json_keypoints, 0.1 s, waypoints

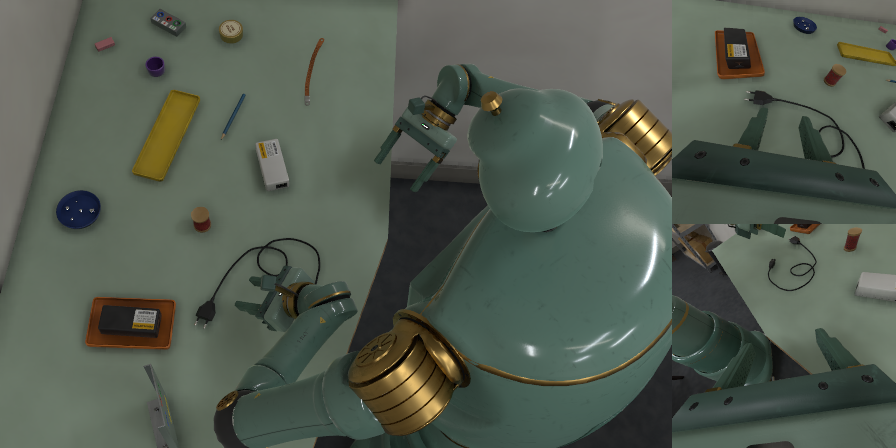R 404 -221 101, -1 80 -61, 100 1 -1, 85. L 430 162 78, 77 24 -59, 31 -95 2, 45. Base. Camera -127 556 1551, 32 -36 -87, -72 -69 2
{"right": {"points": [405.7, -316.6, 173.4, 352.0, -221.6, 101.1, 456.8, -220.8, 100.2]}, "left": {"points": [337.8, 133.9, 148.9, 440.3, 131.4, 78.6, 420.5, 193.1, 77.4]}, "base": [0.0, 0.0, 0.000]}

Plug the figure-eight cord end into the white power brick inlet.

{"right": {"points": [406.3, -316.7, 174.1, 352.6, -221.7, 101.8, 457.3, -220.9, 100.9]}, "left": {"points": [325.5, 125.5, 144.7, 429.8, 121.0, 77.3, 411.7, 183.1, 76.3]}, "base": [0.0, 0.2, 0.000]}
